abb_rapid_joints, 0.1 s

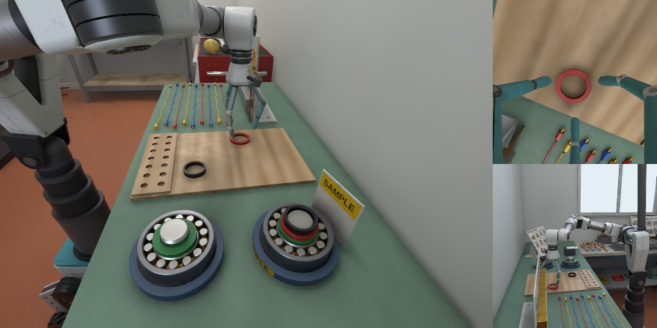R joints 109 12 -101 92 103 -81 -106, 594 73 915, 0 0 -100, -100 -7 0, 86, tips 0 -49 199, 43 25 199, -42 25 200. Torso joints 283. Base. Camera 577 -606 1270, 5 80 -60, 100 -4 3
MoveAbsJ [108.9,12.0,-101.3,92.3,103.1,-81.1,-105.8], vmax, fine, tool0;
g_MoveTo 85.7;
Set_thumb [0.0,-49.3,199.0];
Set_index [42.7,24.7,199.2];
Set_middle [-42.3,24.9,199.6];
Set_torso [282.8];
Set_base [0.0,0.0,0.0];

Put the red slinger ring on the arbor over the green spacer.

MoveAbsJ [107.6,11.8,-102.1,92.1,101.8,-80.1,-105.8], vmax, fine, tool0;
g_MoveTo 86.2;
Set_thumb [0.0,-49.5,199.0];
Set_index [43.0,25.2,199.2];
Set_middle [-42.4,24.8,199.6];
Set_base [-0.1,0.0,0.0];
